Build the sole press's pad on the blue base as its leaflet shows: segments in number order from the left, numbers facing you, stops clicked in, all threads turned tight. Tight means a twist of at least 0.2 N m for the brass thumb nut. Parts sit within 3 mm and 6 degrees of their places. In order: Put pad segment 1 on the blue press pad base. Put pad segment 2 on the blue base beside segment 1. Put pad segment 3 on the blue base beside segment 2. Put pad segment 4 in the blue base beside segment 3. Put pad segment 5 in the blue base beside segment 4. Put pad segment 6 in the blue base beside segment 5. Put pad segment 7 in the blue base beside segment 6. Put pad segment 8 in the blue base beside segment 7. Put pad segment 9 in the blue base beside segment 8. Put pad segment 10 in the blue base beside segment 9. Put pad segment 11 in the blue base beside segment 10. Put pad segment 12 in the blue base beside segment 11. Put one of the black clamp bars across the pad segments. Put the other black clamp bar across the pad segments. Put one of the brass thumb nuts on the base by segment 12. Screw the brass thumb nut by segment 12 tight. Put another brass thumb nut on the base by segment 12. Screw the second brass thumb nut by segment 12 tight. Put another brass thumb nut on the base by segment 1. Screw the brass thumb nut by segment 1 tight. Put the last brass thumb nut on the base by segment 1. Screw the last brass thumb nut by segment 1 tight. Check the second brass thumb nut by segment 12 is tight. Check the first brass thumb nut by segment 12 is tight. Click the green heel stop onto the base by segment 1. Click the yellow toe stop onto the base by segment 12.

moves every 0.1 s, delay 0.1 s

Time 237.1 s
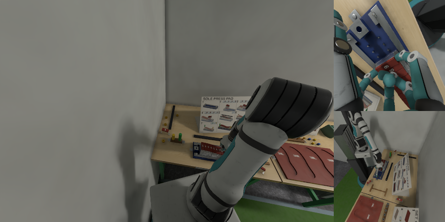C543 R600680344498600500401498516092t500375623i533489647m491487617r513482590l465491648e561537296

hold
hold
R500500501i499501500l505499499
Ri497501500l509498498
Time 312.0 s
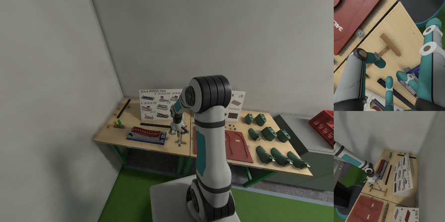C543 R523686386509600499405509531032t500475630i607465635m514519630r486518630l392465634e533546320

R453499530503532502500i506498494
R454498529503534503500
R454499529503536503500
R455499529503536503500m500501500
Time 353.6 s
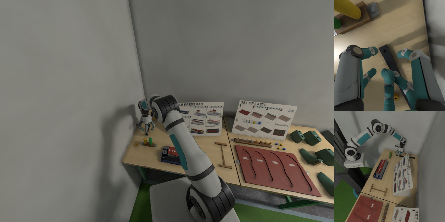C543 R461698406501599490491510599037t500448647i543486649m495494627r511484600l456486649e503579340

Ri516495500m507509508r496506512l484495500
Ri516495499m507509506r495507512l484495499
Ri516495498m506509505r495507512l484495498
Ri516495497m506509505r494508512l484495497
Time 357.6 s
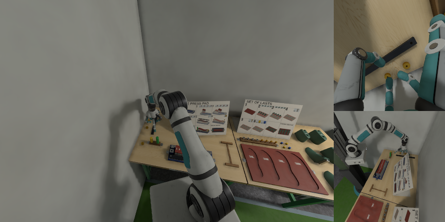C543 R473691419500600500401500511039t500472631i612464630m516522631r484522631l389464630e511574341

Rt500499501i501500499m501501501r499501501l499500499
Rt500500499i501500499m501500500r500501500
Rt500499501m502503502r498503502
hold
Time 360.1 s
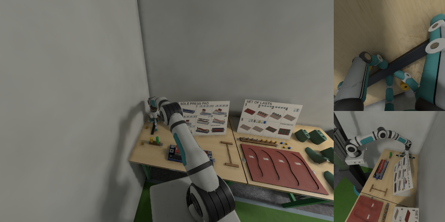C543 R475708435500600500401500511024t500480634i612463629m511516634r489516634l387464629e510597351

R501502499t500514488i494502505m493490490r507489489l506502505
R501501499t500513490i494502505m494490492r506490491l506502505
R501502499t500514491i494502505m495488493r506488493l506502505
R501503499i494502505
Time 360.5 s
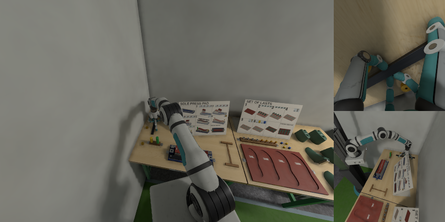C543 R475709435500600500401500511022t500481631i609465632m509516630r490516630l391465632e510598351

R501504499l506502505
hold
Ri494502505m496488492r504488491l506502505
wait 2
Rt500514489i502499498m497488492r504487491l496499497
Ri504499496l494498494
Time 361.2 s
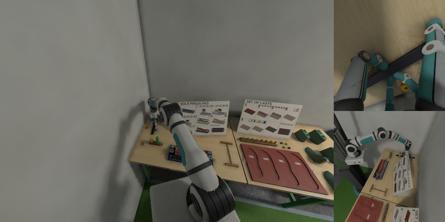C543 R474708435501600500401501511021t500480631i608465633m509516631r491516631l392465634e509598352

Ri506498495l492498492
Ri506499495l495498495
Rt500515490i501500499l496499497
Ri497501502l499499499
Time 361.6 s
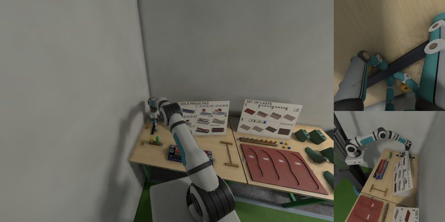C543 R474708435500600500401500511021t500480631i615463627m509516631r491516631l387464629e509598352

hold
hold
Ri505498495m497490494r503490494l503501503
Ri505498495
hold
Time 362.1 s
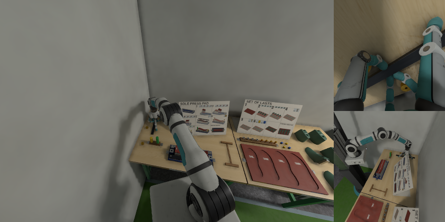C543 R474708435500600500401500511021t500480631i610465632m509516631r491516631l387463629e509598352

Ri505498495
R501498499i503499497
R501492497500502500500i501500499
R500484494500505500500
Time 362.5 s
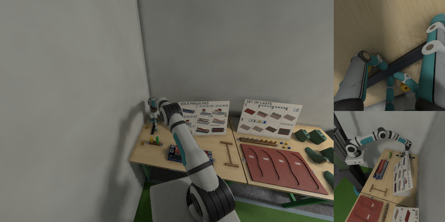C543 R474708435500600500401500511021t500481631i614463628m509516631r491516631l389464631e509598352

R497471488501512500500
R496464482501520500500
R496464478500524500500
R498470476499525501500
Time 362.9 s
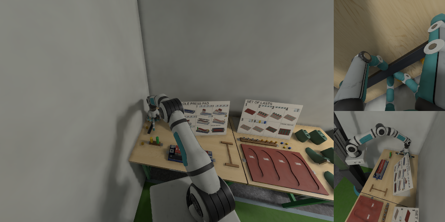C543 R473699430500600501404500529022t500482632i613464629m509517632r491517632l389464631e510587347

R502475475499526501500
R507477474500526500500
R511477473500526500500
R513478473499526500500
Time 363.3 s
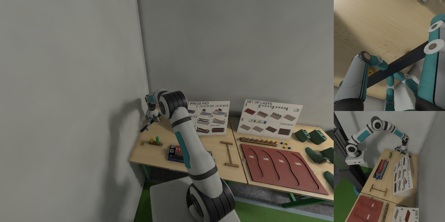C543 R474688419500600501423500564021t500482632i613464629m509517632r491517632l389464631e511572339

R516479473499526500500
R517479473500525500500
R518479473500525500500
R519480473499525500500
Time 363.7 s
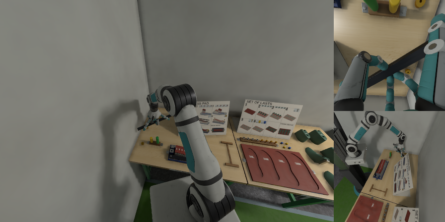C543 R480680407500600501454499589021t500482632i613464629m509517632r491517632l389464631e516559330

R520481472499525500500
R521481472499525500500
R521481473499525500500
R521482474500525500500
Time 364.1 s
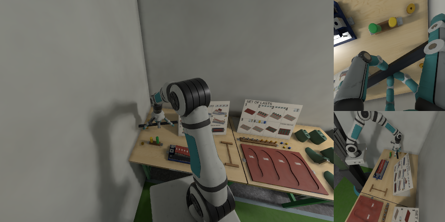C543 R488672395500600500491500600021t500482632i613464629m509517632r491517632l389464631e522548320

R521483475500526500500
R522485476499526500500
R522487478499526500500
R522489480499527500500
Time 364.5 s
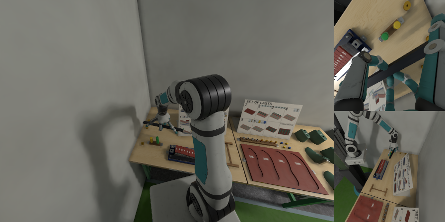C543 R497666385500600501530500595021t500482632i613464629m509517632r491517632l389464631e528541309

R522491482499527500500
R522493483499527500500
R522494485499527499500
R522496487499527499500
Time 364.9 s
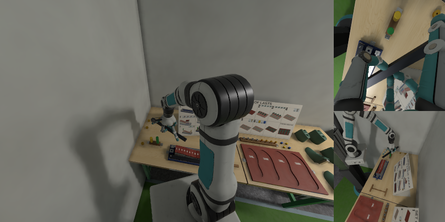C543 R506663376499600500566501575021t500482632i613464629m509517632r491517632l389464631e533537301

R521498489500527500500
R521500491500528500500
R521501493499528500500
R521503494499527499500
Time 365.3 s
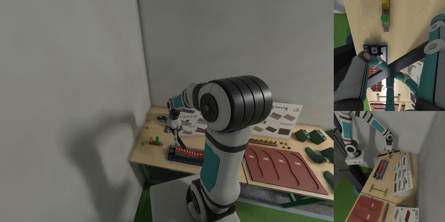C543 R515663372500600499591501541021t500482632i613464629m509517632r491517632l389464631e536535296

R521504496499527499500
R520506497499527500500
R520507499500528499500
R520508500500528499500
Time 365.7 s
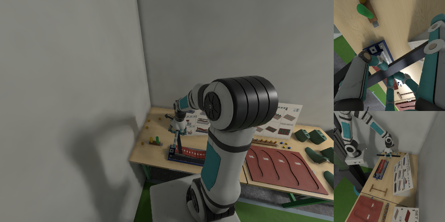C543 R524666370499600498600501499021t500482632i613464629m509517632r491517632l389464631e538535297

R520509500499527499500
R520510501499527499500
R520511502500527499500
R519511501500527499500
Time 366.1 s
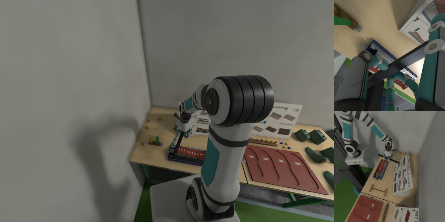C543 R533671371500600497591499458021t500482632i613464629m509517632r491517632l389464631e540536301

R519512500499527499500
R519513501499527499500
R518513501499526499500
R517512501500523499500
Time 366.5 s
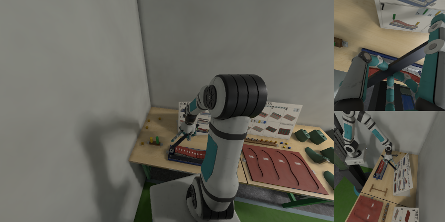C543 R541677372499600495565497424021t500482632i613464629m509517632r491517632l389464631e542538307

R513509501500518499500
R509507500500513499500
R507506500500510499500
R506506499500508499500
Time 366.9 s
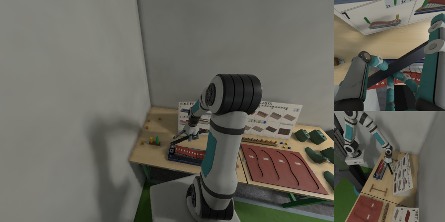C543 R546683372499600495541496409021t500482632i613464629m509517632r491517632l389464631e544541311

R505507499500507499500
R504509498500506500500
R503510499500505500500
R502512498500504500500
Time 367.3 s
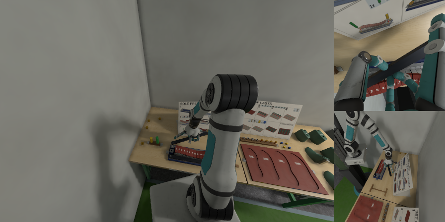C543 R549687372499600495530495405021t500482632i613464629m509517632r491517632l389464631e545542315

R501512499
R501512498500502500500
R501511498
R501509499501501500500
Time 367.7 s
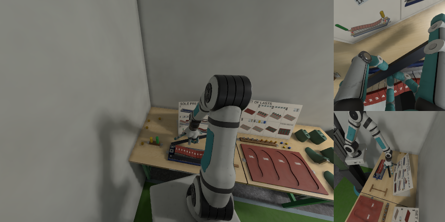C543 R549693372499600494525495403021t500482632i613464629m509517632r491517632l389464631e546545320

hold
R501499499
hold
R500498499
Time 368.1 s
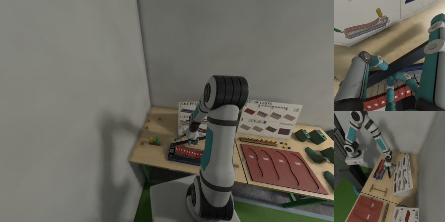C543 R549696372499600495524495403021t500482632i613464629m509517632r491517632l389464631e546547322

hold
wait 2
R500499500498500498500
R499501501497500497500
R498503501
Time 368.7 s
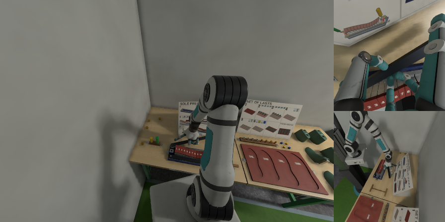C543 R549697372500600494524494403021t500482632i613464629m509517632r491517632l389464631e546547322

R499504500499500500500
R500505499498500501500
R501505499498500502500
R501503499
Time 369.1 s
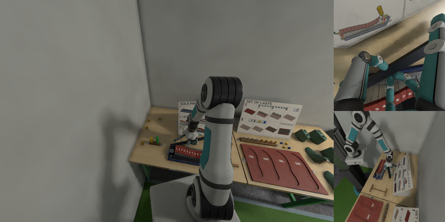C543 R549699372501600491524491403021t500482632i613464629m509517632r491517632l389464631e545550326

hold
hold
hold
hold
R500500500497500500500
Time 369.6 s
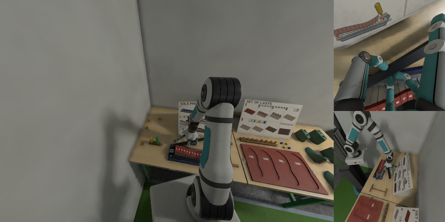C543 R549701372500599490524490404021t500482632i613464629m509517632r491517632l389464631e546550327

R501503499494500500500
R501504499493500499500
R501504499493500499500
R500503499
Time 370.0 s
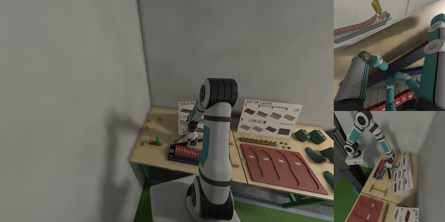C543 R549703371500598482524483405021t500482632i613464629m509517632r491517632l389464631e546553330

R500502499
hold
hold
hold
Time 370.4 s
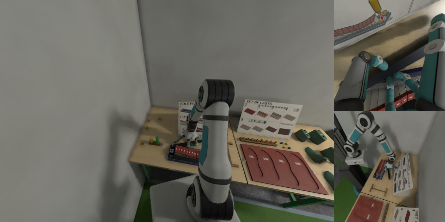C543 R549704371501598479524479405021t500482632i613464629m509517632r491517632l389464631e546555333

R501499499t500507495i499500501m499494496r502494496
Rt500499500i500499500m500499500r500499500
Ri500500499m500501500r500501500
R500499499t500499500m501501500r499501500
Rt500499500i500501500m501502500r499501500
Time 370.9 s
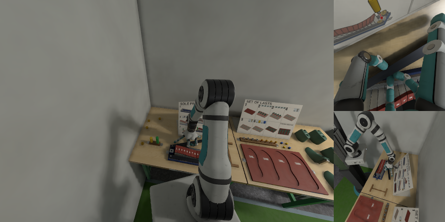C543 R549704371501598479524479405023t500480632i613463629m509517632r491517633l389464631e546555333

Ri503499497r499501500
Rt500495499i504499496m503504500r497504500
Rt500492500m505505500r494505500l499500499
Rt500494500m506504500l498500498
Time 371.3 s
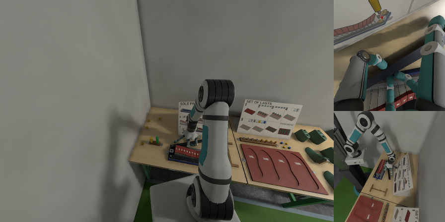C543 R549704371501598479524479405029t500477632i611464631m511520632r489519633l389464631e546555333

Ri503499497
Rr498501500l497499497
hold
Ri502499498
hold
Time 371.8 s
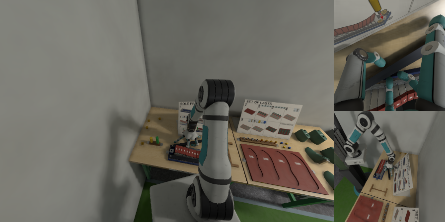C543 R549704371501598479524480405039t500472632i612464630m516523632r484522633l389464631e546555333

hold
Ri500500499
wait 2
R501494500i504499497
R501484500i504498496
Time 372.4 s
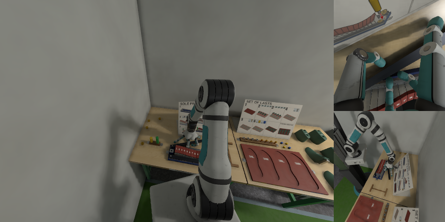C543 R549704371501598479524480405040t500472632i609465632m516523632r484522633l389464631e546555333

R505478500
R512478502i501499499
R522484505
R531491508
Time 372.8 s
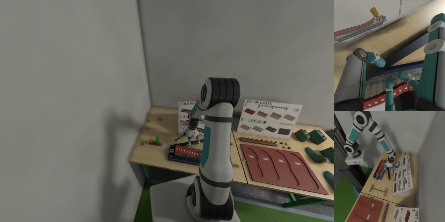C543 R551697372501598479524480405040t500472632i613463629m516523632r484522633l389464631e547551328

R531496509
R525499507
R515499503
R506499500
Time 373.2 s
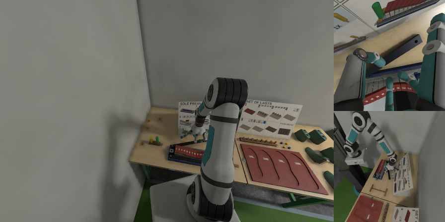C543 R563694376500598479524480405040t500472632i613463629m516523632r484522633l389464631e552552328

R501499500500500500500
hold
hold
hold
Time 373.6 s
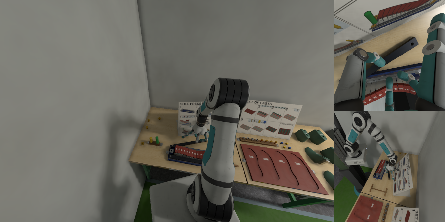C543 R565694376500598479524479405040t500472632i613463629m516523632r484522633l389464631e553552328

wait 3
Rt500477509i502500498m502502504r504494502l495498495
Rt500477508i490504509m508511505l507502506
Rt500478506i488504510m508511505l510503508
Rt500490502i486504511m509511504r504494501l514505511
Ri485505510m508511503r504494501l514505510
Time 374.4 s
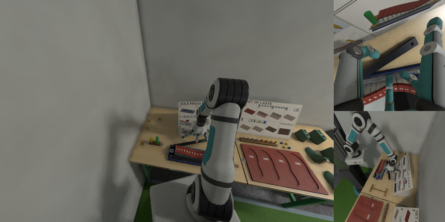C543 R565694376500598479524479405056t500451640i607466635m521530637r487518635l392465634e553552328

Rt500498501i485505509m507509503r504494501l515505509
Rt500497502i485505508m505507503r503495501l515505508
Rt500494503i484505507m504505502r501498502l516505507
Rt500491504i484505506m503504502r500500503l516505506
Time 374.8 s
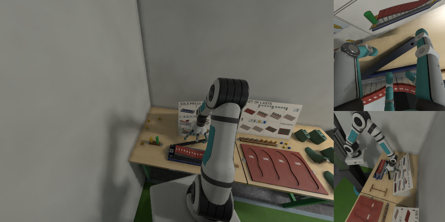C543 R565694376500598479524479405064t500446642i590471646m530541641r491512636l409471645e553552328

Rt500491503i484505505m503504502r499502503l516505505
Rt500494502i483505504m503504502r499502504l517505504
Ri483505503m503504502r498503504l517505503
R500498499i483506502m503504502r498503504l517505502
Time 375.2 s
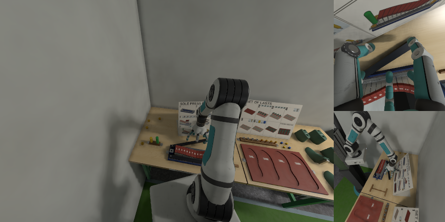C543 R565694376500598479524479405075t500435646i571477653m533546643r491512640l428477652e553552328

R500488499i483506501m503504502r498503504l517506501
R501475499500499500500i483506500m503504502r498503504l517506500
R505463500501493501500i484505499m502503501r498503503l517506499
R509456501501485503500i488504499l517505498
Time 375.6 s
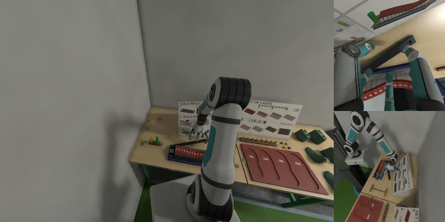C543 R565689376501598479525479405083t500435646i551484654m537551646r488516645l448483654e552550325

R515461502501474505500i491503498l516505497
R520472503502465507500i493502498l516505496
R525486505502460507500i495502498l516505495
R529499505502460507500i495502498l515505495
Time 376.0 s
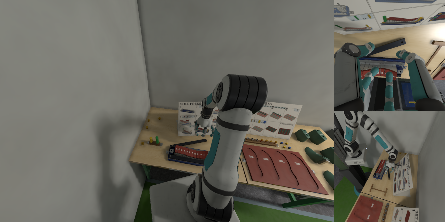C543 R571673378501598482559485421085t500435646i538488653m538552646r487518647l468489651e553543315

R526515504503460506500i495502498l515505494
R521527503503463505500i495501497l514505493
R513536501502476503500i496501497l514505492
R508538500501489501500i496501497l513504491
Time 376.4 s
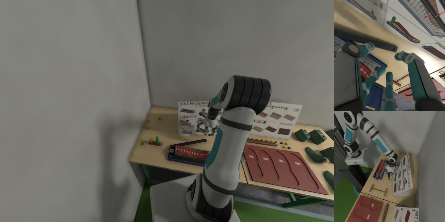C543 R582679380501599486594495468086t500435646i532490650m538552646r487518647l485495644e558546319

R503531500i497501498l513504491
R501521499l512504490
R500509499l512504489
R500502499l511504489
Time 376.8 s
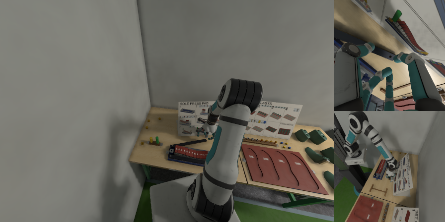C543 R584693380501599487597496477086t500435646i528491647m538552646r487518647l501500634e561553326

Rl510503488
Rl509503488
Rl509503487
Rl508503487
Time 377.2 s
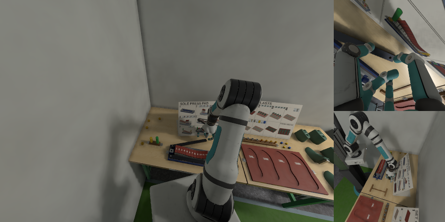C543 R584693380501599487597496477086t500435646i527491647m538552646r487518647l513504620e561553327

Rl506502489
Rl503501491
Rl501500493
Rl500500494
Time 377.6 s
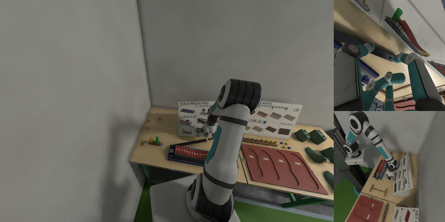C543 R584693380501599487597496477086t500435646i527491647m538552646r487518647l521507606e561553327

Rl500500494
Rl500500494
Rl500500494
Rl499500495
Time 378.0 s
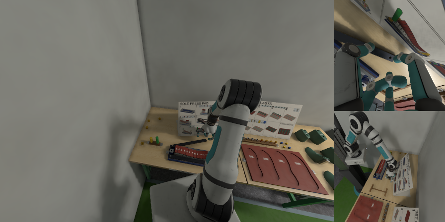C543 R584693380501599487597496477086t500435646i527491647m538552646r487518647l521507599e561553327

Rl499500496
R500501499
R500511498
R501521497
